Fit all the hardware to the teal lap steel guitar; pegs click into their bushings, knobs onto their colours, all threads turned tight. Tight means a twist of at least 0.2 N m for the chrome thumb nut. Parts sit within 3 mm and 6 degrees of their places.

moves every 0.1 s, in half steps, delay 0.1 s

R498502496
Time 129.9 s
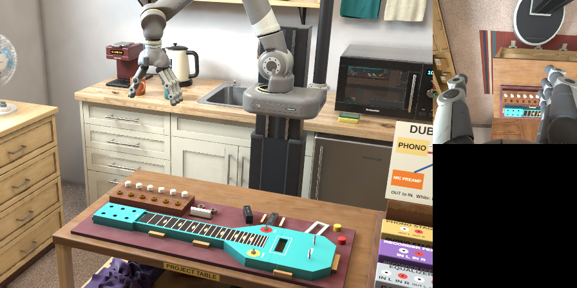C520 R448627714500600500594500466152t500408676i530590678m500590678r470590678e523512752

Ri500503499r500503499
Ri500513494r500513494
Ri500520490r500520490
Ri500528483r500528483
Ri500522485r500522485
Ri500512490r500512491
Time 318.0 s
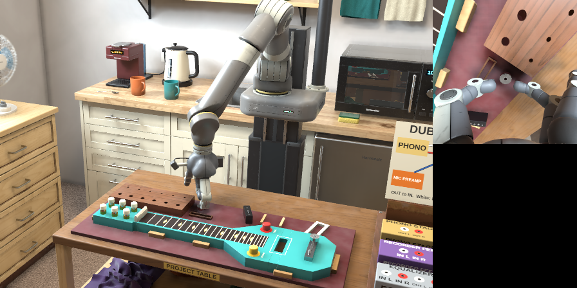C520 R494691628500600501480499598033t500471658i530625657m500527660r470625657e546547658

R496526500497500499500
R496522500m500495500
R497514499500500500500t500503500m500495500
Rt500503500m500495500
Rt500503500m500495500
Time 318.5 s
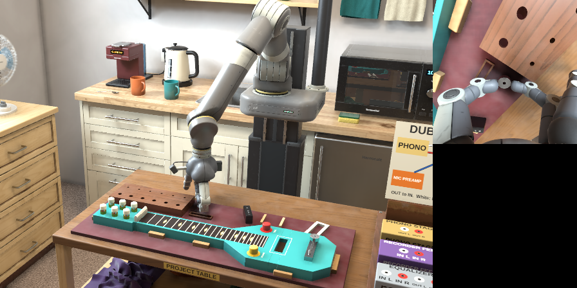C520 R494695628500600500480500598021t500476658i530625657m500520660r470625657e544549657

Rt500504500m500495500
Rt500500499m500499499
Rt500501499i500495505m500497498r500497503
Rt500501498i500493506r500494505
Rt500503499i500493506m500496499r500493506
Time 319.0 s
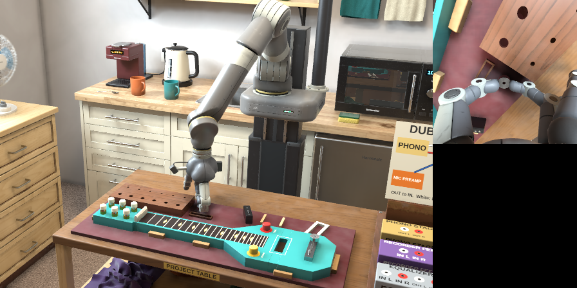C520 R494695628500600500480500598018t500477658i530623659m500518660r470623658e544549657

R499498498i500493505r500494505
R499492498i500494505r500494505
R498476496500496500500i500494504
R500458496500488500500i500495503m500496498r500498501
R506438490500466500500i500499501
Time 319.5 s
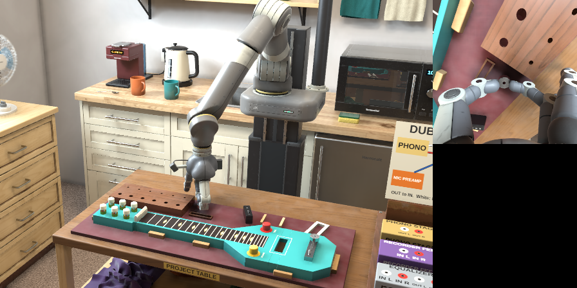C520 R494690628500600499478501598017t500477658i530613667m500518661r470615666e545545660

R514428484500440500500i500497502r500501499
R525444469502418499500
R536468457502406499500i500500499
R542488450502402499500i500499500
R542498447500400500500
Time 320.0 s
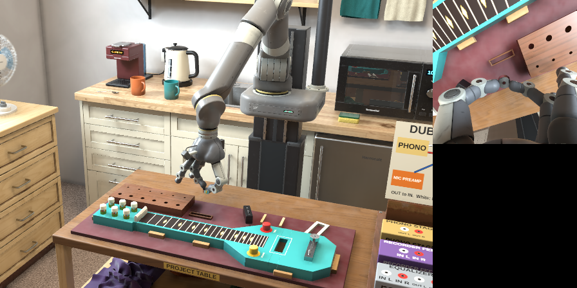C520 R501676621500600499421501561017t500477658i530610668m500518661r470611668e546536667

R542502447500400500500
R544502446500400500500
R545504448499402498500
R543504449499402498500
R543502449500400500500
